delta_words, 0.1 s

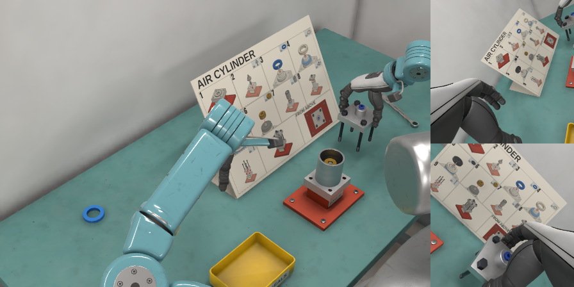R 356 883 1116, 0 100 0, -71 1 70, 70, tips 14 4 125, 24 89 126, 6 89 125. L 6 774 807, 0 100 0, 27 0 -96, 63, tips 15 -8 125, 21 -86 126, 4 -86 126. Base. Camera 1005, 0 66 75, 100 0 0

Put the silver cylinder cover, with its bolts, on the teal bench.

R right 2 down 42 away 2 tipaway 0 close 15t501533496i499485499m500482497 L near 1 open 1t500500500i500500500m500501499 B500500500
